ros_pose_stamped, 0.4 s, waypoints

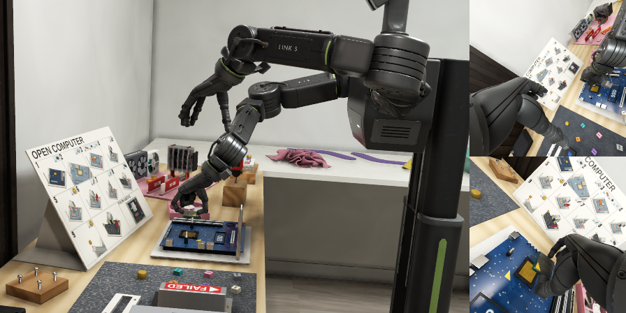R 548 100 79, 0 0 -100, 100 4 0, 21, tips 14 16 92, 15 60 92, 5 38 53, -9 36 47, -18 35 43. L 494 296 350, 0 0 -100, -87 50 0, 81, tips 13 10 103, 18 -89 104, 3 -90 105, -11 -90 102, -24 -88 86. Base. Camera 395 1416 513, 3 -98 -20, -100 -5 6
right_pose: {position: {x: 0.5484, y: 0.0999, z: 0.0794}, orientation: {x: -0.694, y: -0.720, z: -0.001, w: 0.002}}
right_gripper: {position: 0.0206}
right_thumb: {thumb_x: 0.0137, thumb_y: 0.0157, thumb_z: 0.0915}
right_index: {index_x: 0.0149, index_y: 0.0602, index_z: 0.0922}
right_middle: {middle_x: 0.0050, middle_y: 0.0375, middle_z: 0.0527}
right_ring: {ring_x: -0.0088, ring_y: 0.0363, ring_z: 0.0470}
right_little: {little_x: -0.0183, little_y: 0.0347, little_z: 0.0427}
left_pose: {position: {x: 0.4938, y: 0.2965, z: 0.3502}, orientation: {x: 0.500, y: -0.866, z: 0.002, w: 0.000}}
left_gripper: {position: 0.0806}
left_thumb: {thumb_x: 0.0127, thumb_y: 0.0104, thumb_z: 0.1033}
left_index: {index_x: 0.0177, index_y: -0.0891, index_z: 0.1042}
left_middle: {middle_x: 0.0033, middle_y: -0.0896, middle_z: 0.1052}
left_ring: {ring_x: -0.0105, ring_y: -0.0901, ring_z: 0.1021}
left_little: {little_x: -0.0237, little_y: -0.0879, little_z: 0.0857}
base: {forward: 0.0000, left: 0.0000, turn_left: 0.000}

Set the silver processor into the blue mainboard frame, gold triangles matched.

right_pose: {position: {x: 0.5482, y: 0.1039, z: 0.0454}, orientation: {x: -0.707, y: -0.708, z: -0.002, w: -0.001}}
right_gripper: {position: 0.0053}
right_thumb: {thumb_x: 0.0135, thumb_y: 0.0286, thumb_z: 0.0864}
right_index: {index_x: 0.0167, index_y: 0.0463, index_z: 0.0855}
right_middle: {middle_x: 0.0050, middle_y: 0.0375, middle_z: 0.0526}
right_ring: {ring_x: -0.0086, ring_y: 0.0361, ring_z: 0.0468}
right_little: {little_x: -0.0180, little_y: 0.0347, little_z: 0.0427}
left_pose: {position: {x: 0.4939, y: 0.2945, z: 0.3502}, orientation: {x: 0.502, y: -0.865, z: 0.003, w: -0.002}}
base: {forward: 0.0001, left: -0.0003, turn_left: 0.000}
